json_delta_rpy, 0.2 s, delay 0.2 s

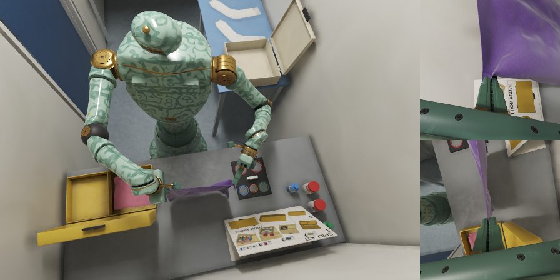R 541 21 350, -4 25 -97, 98 18 0, 2. L 496 296 319, 83 -39 -39, -36 17 -92, 2. Base. Camera 704 123 1304, -37 6 -93, 0 100 7

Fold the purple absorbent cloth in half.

{"right": {"position": {"x": -10.1, "y": -1.7, "z": -21.2}, "rotation": {"roll": 0.5, "pitch": 0.1, "yaw": 0.0}, "grip": 0.00}, "left": {"position": {"x": -9.9, "y": -1.6, "z": -21.1}, "rotation": {"roll": -0.6, "pitch": 2.4, "yaw": -1.0}, "grip": 0.00}}
